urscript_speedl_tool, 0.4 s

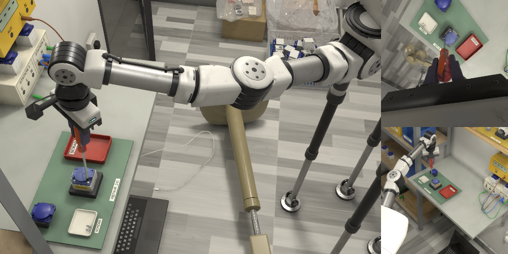R -247 805 598, -9 100 -1, -72 -6 69, 22. Base. Camera 1066, 0 79 61, 100 0 0

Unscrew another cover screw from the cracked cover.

speedl(in_tool([0.001, 0.002, 0.017, 0.00, 0.00, 0.00]), a=5)
rq_move(255)
set_base([0.000, 0.000, 0.000])
